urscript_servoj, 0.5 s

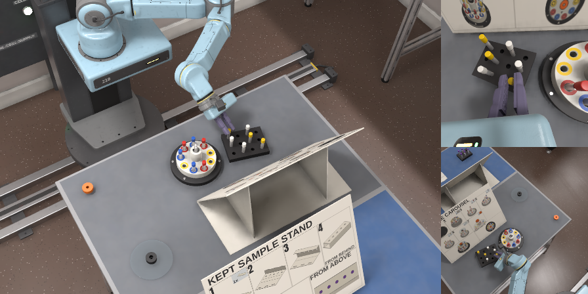R joints -66 89 -89 119 117 84 80, 635 159 63, 78 19 -60, 24 -97 0, 10. Torso joints 485. Camera 1476 -425 1445, -47 32 -82, 52 85 3
servoj([-1.1580, 1.5550, -1.5597, 2.0769, 2.0343, 1.4644, 1.3887])
rq_move(218)
set_torso([0.485])

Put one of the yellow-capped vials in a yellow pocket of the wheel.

servoj([-1.1570, 1.5178, -1.5817, 2.0766, 1.9900, 1.4663, 1.3880])
rq_move(254)
